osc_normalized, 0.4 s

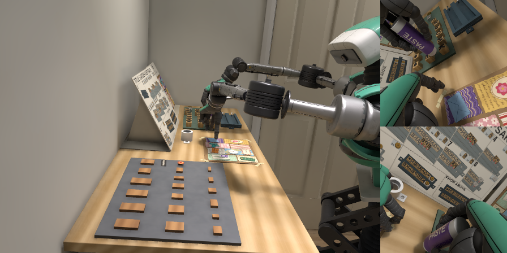R 670 -215 112, -3 2 -100, 97 26 -2, 24, tips 16 25 125, 24 65 125, 6 64 125, -10 43 56, -22 42 51. L 616 -84 46, 0 2 -100, -56 83 1, 96, tips 15 12 123, 23 -104 125, 6 -106 126, -10 -40 66, -21 -39 60. Base. Camera 220 1129 440, 36 -89 -28, -92 -39 6

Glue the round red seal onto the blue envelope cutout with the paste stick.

[0.000, 0.000, 0.000, 0.000, 0.000, 0.000, 0.80, 0.000, 0.000, 0.000, 0.000, 0.000, 0.000, 0.000, 0.000, 0.000, 0.000, 0.000, 0.000, 0.000, 0.000, 0.000, 0.001, 0.083, 0.120, 0.000, 0.000, 0.014, -0.45, 0.002, -0.129, 0.005, -0.002, 0.083, 0.004, -0.001, 0.102, 0.000, 0.000, 0.000, 0.000, 0.000, 0.000, 0.000, 0.000, 0.000, 0.000]
